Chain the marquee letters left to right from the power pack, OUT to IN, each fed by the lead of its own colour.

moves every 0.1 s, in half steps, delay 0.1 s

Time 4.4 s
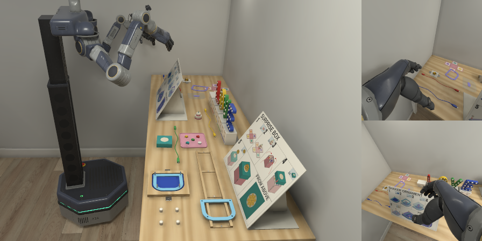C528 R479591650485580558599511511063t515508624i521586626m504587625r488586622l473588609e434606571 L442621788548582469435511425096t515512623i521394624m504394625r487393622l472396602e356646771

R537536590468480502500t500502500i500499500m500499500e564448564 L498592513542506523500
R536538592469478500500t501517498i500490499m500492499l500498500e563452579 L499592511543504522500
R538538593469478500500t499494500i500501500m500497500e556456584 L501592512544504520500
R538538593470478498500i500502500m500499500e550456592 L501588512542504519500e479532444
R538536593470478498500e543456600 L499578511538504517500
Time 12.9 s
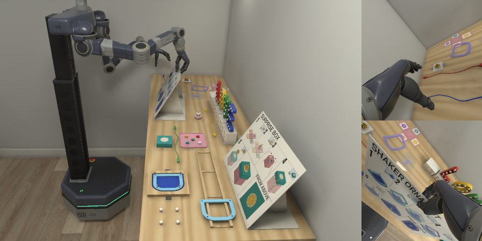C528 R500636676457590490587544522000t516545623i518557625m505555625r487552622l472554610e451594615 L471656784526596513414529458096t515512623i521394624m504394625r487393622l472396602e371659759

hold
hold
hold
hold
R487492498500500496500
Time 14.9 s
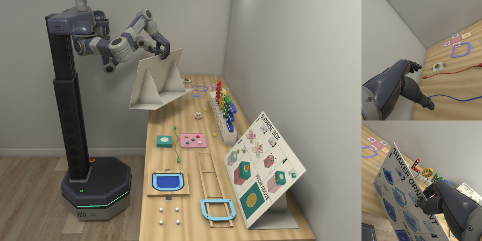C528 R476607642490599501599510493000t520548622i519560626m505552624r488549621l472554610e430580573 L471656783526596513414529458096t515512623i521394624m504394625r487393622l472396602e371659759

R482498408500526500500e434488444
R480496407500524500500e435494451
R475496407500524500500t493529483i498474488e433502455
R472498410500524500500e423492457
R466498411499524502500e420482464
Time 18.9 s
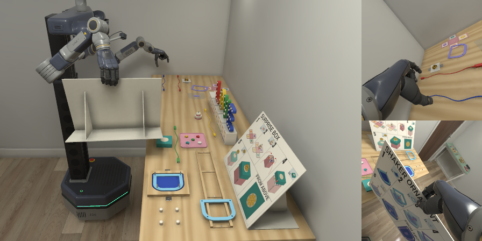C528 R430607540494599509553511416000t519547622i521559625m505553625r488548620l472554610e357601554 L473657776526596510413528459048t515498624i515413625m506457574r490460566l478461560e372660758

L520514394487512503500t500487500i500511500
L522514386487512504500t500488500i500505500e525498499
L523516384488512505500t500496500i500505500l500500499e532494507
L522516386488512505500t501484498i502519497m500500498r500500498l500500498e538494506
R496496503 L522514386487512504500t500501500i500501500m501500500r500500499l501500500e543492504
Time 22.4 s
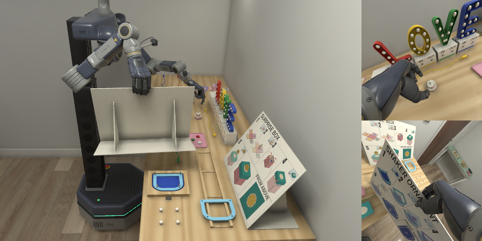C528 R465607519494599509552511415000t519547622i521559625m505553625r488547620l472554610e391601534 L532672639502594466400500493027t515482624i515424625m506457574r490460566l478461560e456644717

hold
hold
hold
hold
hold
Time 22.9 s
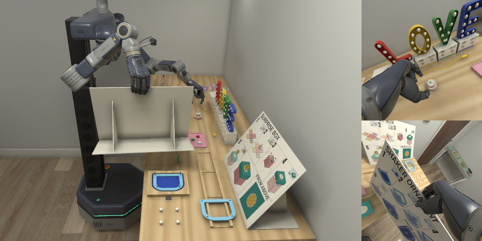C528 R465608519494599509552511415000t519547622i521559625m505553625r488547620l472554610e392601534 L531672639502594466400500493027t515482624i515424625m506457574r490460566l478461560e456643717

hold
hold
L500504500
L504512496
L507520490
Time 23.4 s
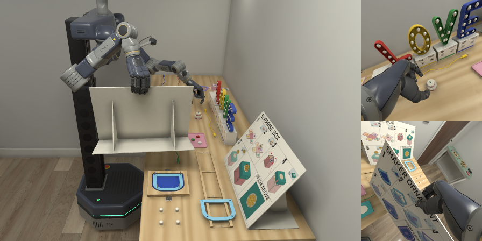C528 R464607520494599509552511415000t519547622i521559625m505553625r488547620l472554610e391601534 L532673639502594466400500493027t515482624i515424625m506457574r490460566l478461560e456643716

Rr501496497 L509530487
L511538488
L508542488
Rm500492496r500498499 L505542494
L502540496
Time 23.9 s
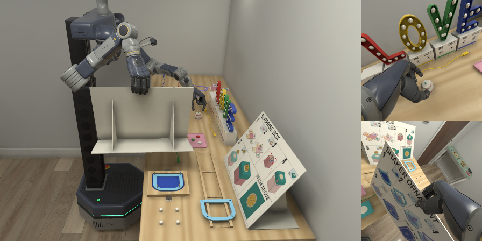C528 R464607519494599509552511415000t519547622i521559625m505553624r489547619l472554610e391601534 L535684635502594466400500494027t515482624i515424625m506457574r490460566l478461560e456644713

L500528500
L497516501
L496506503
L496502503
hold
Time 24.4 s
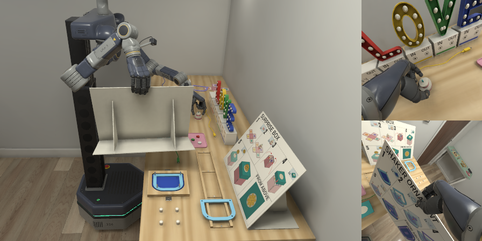C528 R464607520494599509552511415000t519547622i521559625m504553625r489548619l472554610e391601534 L535689635502594466400500493027t515482624i515424625m506457574r490460566l478461560e455645712

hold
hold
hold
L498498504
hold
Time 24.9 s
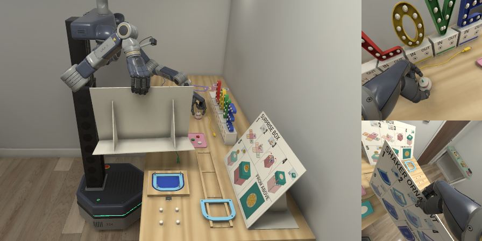C528 R464607519494599509552511415000t519547622i521559625m504553625r489548619l472554610e391601534 L535689635502594466400500493027t515482624i515424625m506457574r490460566l478461560e455645712

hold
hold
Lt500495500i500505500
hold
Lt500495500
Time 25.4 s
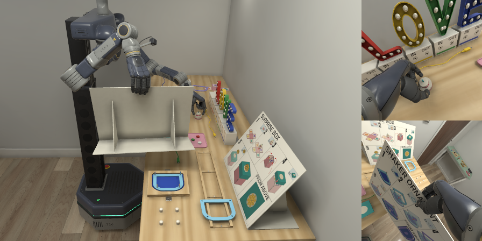C528 R464607520494599509552511415000t519547622i521559625m504553625r489548619l472554610e391601534 L535689635502594466400500493022t515479624i515427625m506457574r490460566l478461560e455645712

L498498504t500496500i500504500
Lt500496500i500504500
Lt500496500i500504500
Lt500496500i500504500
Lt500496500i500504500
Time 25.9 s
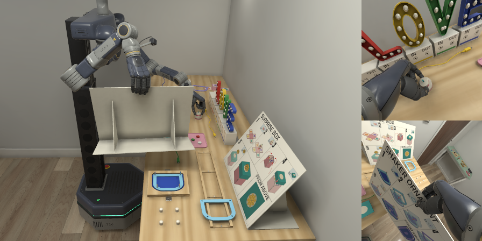C528 R464607520494599509552511415000t519547622i521559625m504553625r489548619l472554610e391601534 L535689635502594466400500493013t515473624i516433626m506457574r490460566l478461560e455645712

Lt500501500i499500500
Lt500495499i500505499m500500499r500500499l501500499
Lt500490497i501511497m500500497r500500497l501500497
Lt501486496i502514496
Lm500500497r500500497l501500497
Lt501486496i502514496m500500497r500500497
Ri498474487r500496498 Lm500500497r500500497l500500498
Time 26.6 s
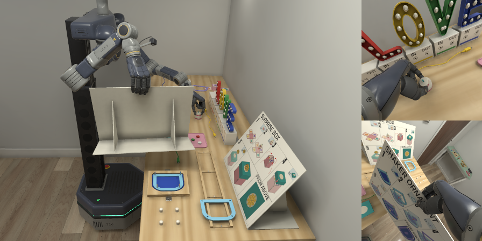C528 R464607520494599509552511415000t519547622i521559625m504553625r489548619l472554610e391601534 L535689635502594466400500493011t515471624i515434625m506457571r490460563l479461556e455645712

Lt501487497m500500497r500500497l500500498
Lm500500497r500500497l500500498
Rt492530481i497475488r501495497
Lm500500497r500499498l500499498
hold
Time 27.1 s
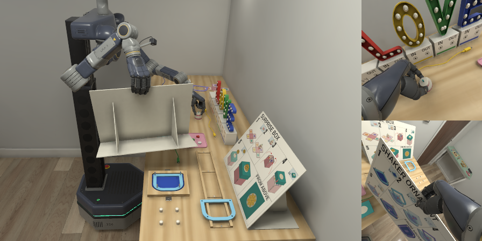C528 R464607520494599509552511415000t519546622i521559625m504553625r488548620l472554610e391601534 L535689635502594466400500493011t515471624i515434625m506456566r490460559l479460553e455645712

Rt492529482i498473487m500491495
L496492503m500499498r499499499l500499499
L496482503
L498464508
L498444517r500498499l500499499e512488517
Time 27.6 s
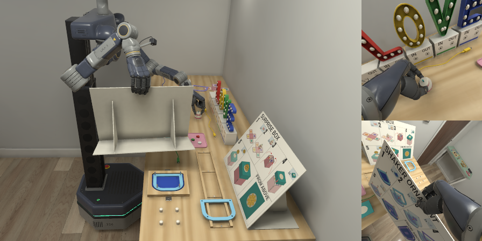C528 R464607520494599509552511415000t519547622i521559626m503553625r488548619l472554610e391601534 L535686636502594466400500493011t515471624i515434625m506455563r490459557l478459551e456644713

L499444538
L501460565
L502480584
L501492590
L501498592
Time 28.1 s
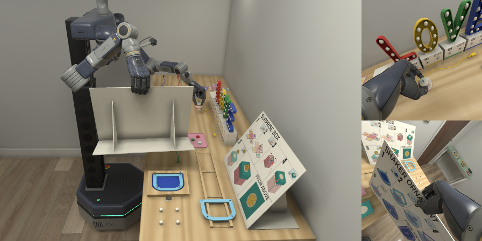C528 R464607520494599509552511415000t519547622i521559626m503553624r488548619l472554610e391601534 L535676651502594466400500493011t515471624i515434625m506455563r490457556l478458551e452646723

L501500590e470510545
L501500590e473506545
L501498590
Ri498473486m502491495r501497498 L501498590
L501498590
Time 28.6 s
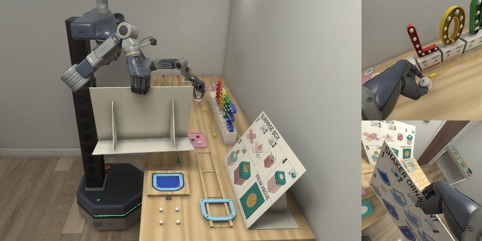C528 R464607520494599509552511415000t519547622i521559626m503553625r488548619l472554610e391601534 L536676676502594466400500493011t515471624i515434625m506455563r490457556l478458551e444649734

L501504590
L501508590
Rm500492496r500498499 L503522578e481500524
L506542555
L504548531
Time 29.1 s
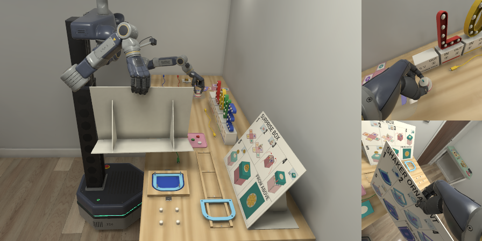C528 R464607520494599509552511415000t519547622i520559626m505553625r489548619l472554610e391602534 L538680698502594466400500493011t515471624i515435625m506455563r490457556l478458551e437650740

L501538512
L500524504
L499514502
L497508501
L497504501
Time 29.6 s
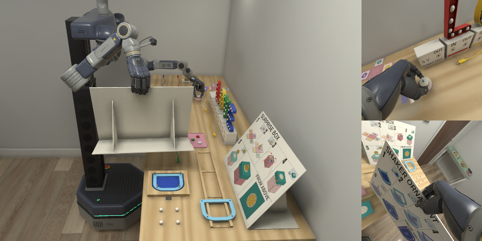C528 R464607519494599509552511415000t519547622i520559626m505553625r489548619l472554610e391602534 L538688700502594466400500493011t515471624i515435625m506455563r490457556l478458551e436651739

L499502502
hold
hold
hold
Lt501493498i501507498
Lt501500500i500501500
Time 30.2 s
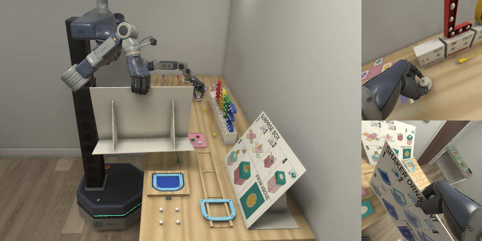C528 R464607520494599509552511415000t519547622i520559626m505553625r489548619l472554610e391602534 L539689700502594466400500493011t515471624i515434625m506455563r490457556l478458551e436651739

Lt500502500i500499500
Lt500502500i500497500
Lt499503500i500496500
Lt500508500i500492500m500501503r500501502l500501501
Lt500507500i500494500m500501506r500500504l501503503
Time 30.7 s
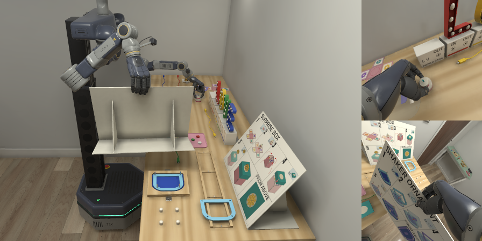C528 R464607520494599509552511415000t519547622i520559626m505553625r489548619l472554610e391602534 L539689700502594466400500493017t515475624i515430625m506455563r490457556l478458551e436651739

Lm500500506r500501503l500501504
Lm500500506r500502506l500501503
Lm500500505r500502505l501501505
Lm500500504r500501505
Lr500500502l501500504
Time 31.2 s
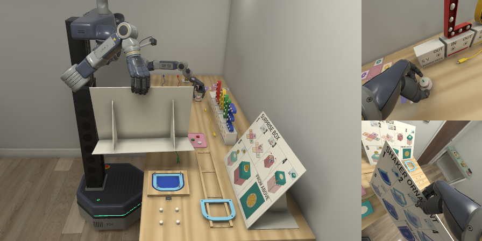C528 R464607520494599509552511415000t519547622i520559626m505553625r489548619l472554610e391602534 L539689700502594466400500493025t515481624i515425625m506457572r490460564l479461557e436651739

Lr500500502l500500502
Lm500500501r500500501
hold
hold
Rm500491495 L496486503
L494472504
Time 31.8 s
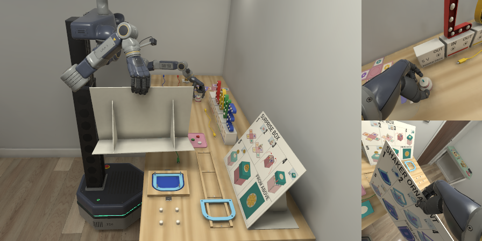C528 R464607520494599509552511415000t519547622i520559626m505553625r489548619l472554610e391602534 L538688700502594466400500493026t515481624i515425625m506456574r490460566l479461560e436651739

L488452510
L478436518
L462438530e480498521
L452452536
L460468531
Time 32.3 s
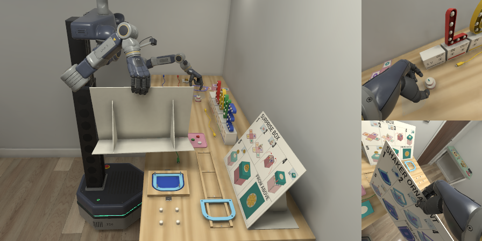C528 R464607520494599509552511415000t519547622i520559626m504553625r489548619l472554610e391601534 L531674706503594466400500493026t515481624i515425625m506456574r490460566l479461560e432651743

L472482520
L487492509
L496498504
hold
hold
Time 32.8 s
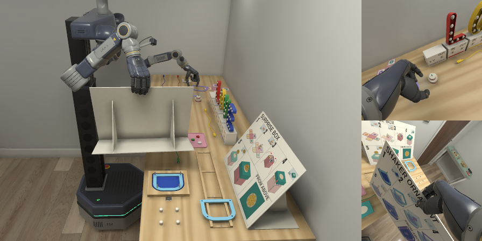C528 R464607519494599509552511415000t519547622i520559626m504553625r489548619l472554610e391601534 L528671708502594466400500493026t515481624i515425625m506456574r490460566l479461560e430652744

hold
Lt500503501i500495501
Lt500513502i500486502
Lt500523501i500477500
Lt500525498i500477497
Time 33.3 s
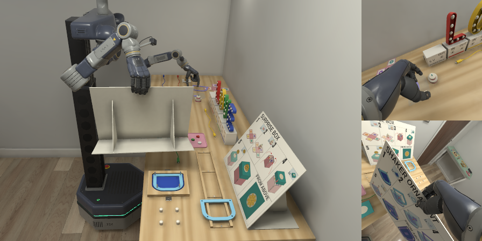C528 R464607520494599509552511415000t519547622i520559626m504553625r489548619l472554610e391601534 L528671708502594466400500493047t515495626i515409627m506456574r490460566l479461560e430652744

Lt500517497i500485497
hold
Lt500503499
hold
L496500504498500499500t500497501i500504501
L493502514t500488501i500512501
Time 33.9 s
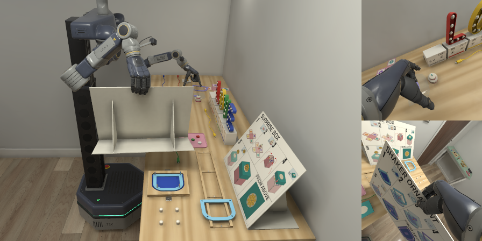C528 R464607520494599509552511415000t519547622i520559626m504553625r489548619l472554610e391601534 L528671708502594466400500493070t515512623i515397624m506456574r490460566l479461560e429652744

L485502530498500499500t500485500i500511500
L471506557496500500500t500488498i500508498
L461510581494500499500t500491494i500509488
L453510597492500498500t501489486i501512482
L449510604491502500500t500490485i501510485e456504511
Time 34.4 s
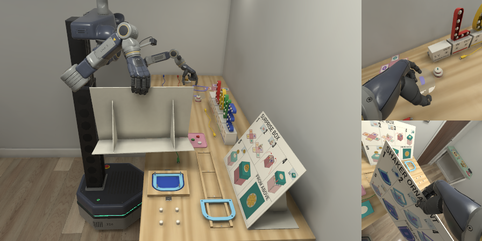C528 R464607520494599509552511415000t519547622i520559626m504553625r489548619l472554610e391601534 L521673722503593462400501493040t515492620i515417618m506456574r490460566l479461560e419655743

L449512609493502501500t501489489i502509494e462498517
L450512607493502501500t501490496i501506500e470498516
L452514599493500501500t500498498i500501499m500500499r500500499l500500499e477496515
L458516588493500501500t500499499i500503499m499500500r499500500l501500500
L468514564496500500500t500499500i500504500m499500500r500500501
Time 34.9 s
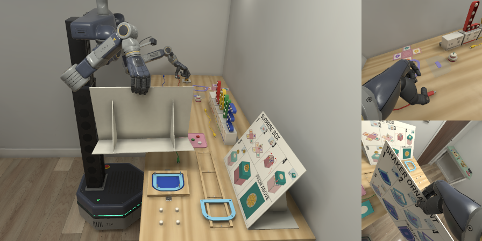C528 R464607520494599509552511415000t519547622i520559626m504553625r489548619l472554610e392601534 L508677750503590456400500494022t516479607i517427607m506456574r490460566l479461559e411655747

L480510539m500500501r500500501
L491504518500500500500t500497500i500500501m501500500
Lt500497499i500503499m501500499r500500499l500500499
Li500501500m501500500l499500500
Li500503499m499500500
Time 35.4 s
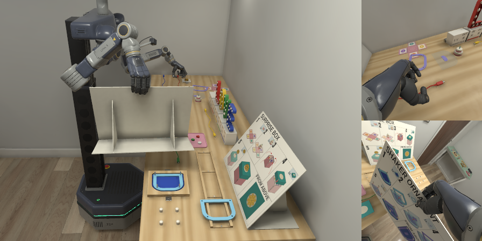C528 R464607520494599509552511415000t519547622i520559626m504553625r489548619l472554610e392601534 L505679757503589454400500494016t516475606i517432608m507456574r490460566l479461559e411654748

Li500499500m499500501
Ll501500500
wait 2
L498504495
L498512486
L500522473
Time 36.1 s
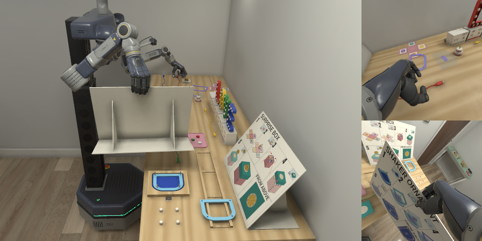C528 R464607520494599509552511415000t519547622i520559626m504553625r489548619l472554610e392602534 L505679756503589454400500494016t517475606i517431608m506457575r490460566l479461559e410655747

L502532465498502499500
L503536459
L503540459
L502544465
L500544473
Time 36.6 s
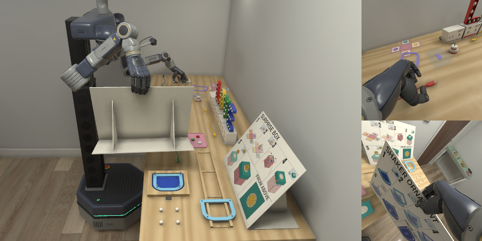C528 R464607520494599509552511415000t519547622i520559626m504553625r489548619l472554610e392601534 L506689746503589454400500495016t517475606i517431608m506457575r490460566l479461559e409659739

L498536486
L498522495
L498510499
hold
hold
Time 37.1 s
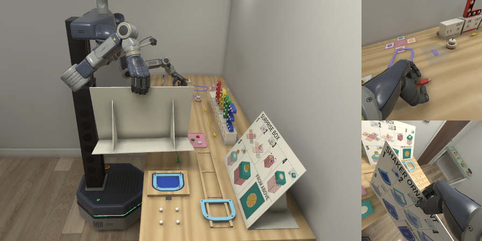C528 R464607520494599509552511415000t519547622i520559626m504553625r489548619l472554610e392601534 L506696743503589454400500495016t517475606i517431608m506457575r490460566l479461559e409660737

hold
L497500501
Rm500490494r500499499 L497502501
L498504504
L498506504
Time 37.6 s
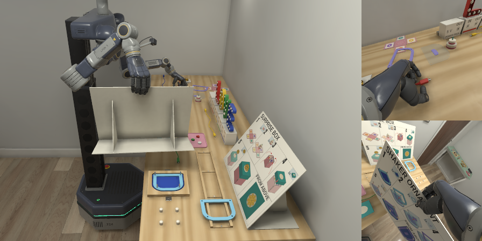C528 R464607520494599509552511415000t518547622i520559626m503553624r489548619l472554610e392602534 L506696743503589454400500495016t517475606i517431608m506457575r490460566l479461559e409660736

L499504502
Rm502489494 L497504501
L497504501
L497504501
L497504501
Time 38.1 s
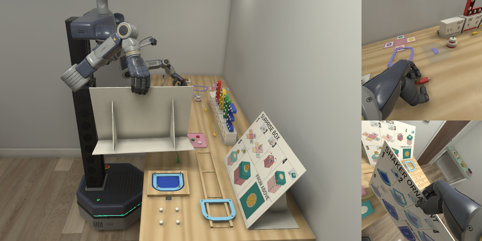C528 R464607520494599509552511415000t518547622i520559626m503553624r489549619l472554610e392602534 L506698743503589454400500495016t517475606i517431608m506457575r490460566l479461559e409660736

L499504502
L499504502
L499504502
L497506501
L497508501t500500501
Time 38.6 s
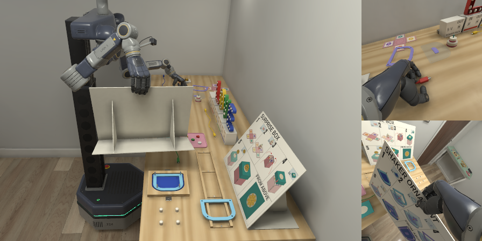C528 R464607520494599509552511415000t518547622i520559626m503553624r489549619l472554610e392601534 L506699743503589454400500495016t517475606i517431607m506457575r490460566l479461559e409660736

L499500502
hold
Lt500500501
Lt500500501
hold
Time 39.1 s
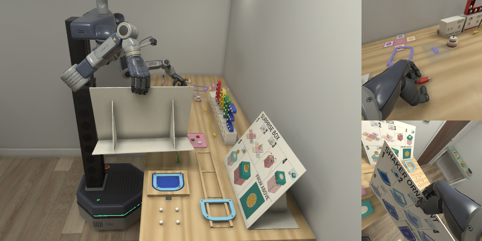C528 R464607520494599509552511415000t518547622i520559626m503553624r489549619l472554610e392601534 L507698743503589454400500495016t517475606i517431608m506457575r490460566l479461559e409660736

hold
L498502499t500498500i500502500
Lt500499500i500501500
L498502499500498500500t500496499i500503499m500500498r500500499l500500499
Lt500493498i501506498m501500497r500500497l500500497
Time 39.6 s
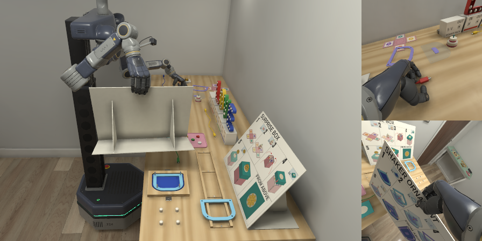C528 R464607520494599509552511415000t518547622i520559626m503553624r489549619l472554610e392601534 L506698743503589454400500495014t518474606i517432608m506457574r490460566l479461559e409660736

L500502500500500500500t500492497i501507497m501500497l501500497
Lt500494498i501506498m500500497r500500497
Lt500496499m500500497r500500497l501499498
Lt500497500i500503500m500500497l500500498
Lm500500497r500500497l500500498
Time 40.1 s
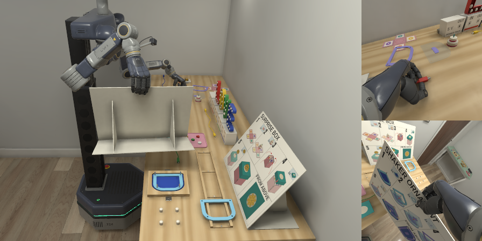C528 R464607520494599509552511415000t518547622i520559626m503553624r489549619l472554610e392601534 L507699743502589454400500494001t518465604i518440605m506457569r490460561l479460555e409660736

Lt501494498i501507498m500500497l500500498
L497502501t502490495i502510495m500500497r500499498l500499498
Lm500500497r500499498l500499498
L497504501t502486493i503514493m500499498
Lm500499498r500499498l500499499
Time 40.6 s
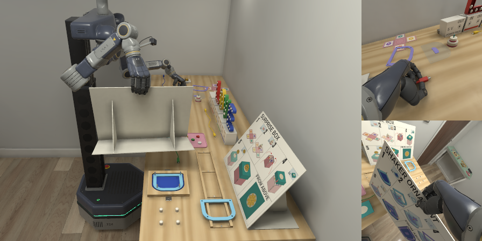C528 R464607520494599509552511415000t518547622i520559626m503553624r489549619l472554610e392601534 L507699743503589454400500494001t518464604i519440606m507456564r490459558l479460552e409660736

L497506501t501486493m500499499l500499499
Lr499499499l500499499
hold
hold
L497498501r500498499
L497486501
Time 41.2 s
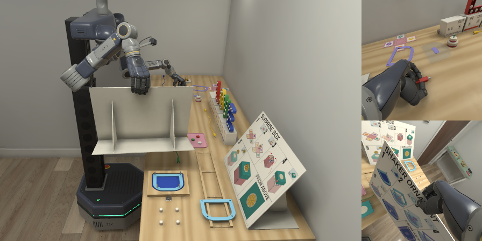C528 R464607519494599509552511415000t518547622i520559626m503553624r489549619l472554610e392602534 L507698743503589454400500494001t518464605i518441607m506455563r490458556l478458551e409660736

L497466501
L496446503498500499500
L497430501496500500500
L498420499491500500500
L498412499487500500500
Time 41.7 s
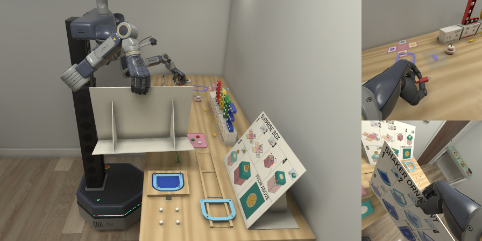C528 R464607520494599509552511415000t518547622i520559626m503553624r489549619l472554610e392601534 L507683742503587451400500494001t518464605i518441607m506455563r490457555l478458551e410659739

L498406499482500500500e512482538
L497400496480502499500e515478541
L497394496476502499500e519476539
L497390496472500497500e521474538
L497390496472500497500
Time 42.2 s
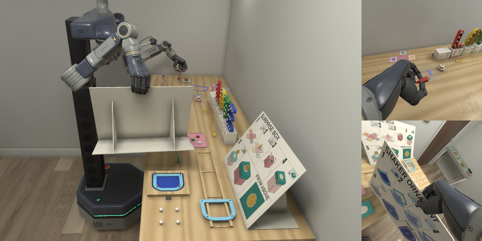C528 R464607520494599509552511415000t518547622i520559626m503553624r489549619l472554610e392601534 L507655741504576435400500494001t518464605i518441607m506455563r490457555l478458551e415653749

L498390495471500499500
L498388495471500499500
L498388495471500499500
L496390494472500497500e524468532
L496396496474500498500
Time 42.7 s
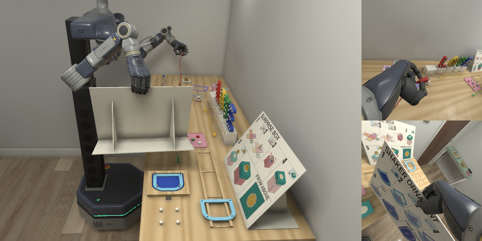C528 R464607520494599509552511415000t518547622i520559626m503553624r489549619l472554610e392602534 L507623738505557418400500494001t518464605i518441607m506455563r490457555l478458551e422645758

L496408498476500499500
L496432498483500498500
L498458499489500499500
L498482499
hold
